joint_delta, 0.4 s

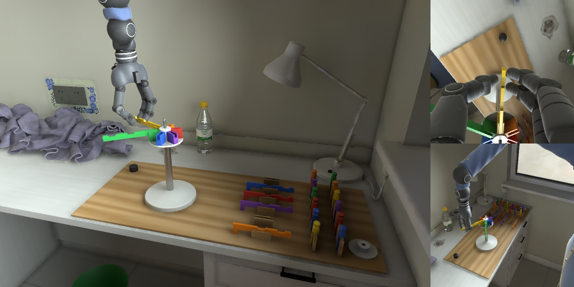R joints 108 27 -126 106 -59 4 -163, 758 -140 238, 6 -1 -100, 85 -52 6, 13, tips 0 -18 176, 15 17 178, -15 18 178. Torso joints 850. Base. Camera -56 -615 558, 88 24 -41, 25 -97 -1

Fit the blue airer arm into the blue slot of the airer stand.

R508502503504494507501503t500499500i500502500m500501500 B500500500
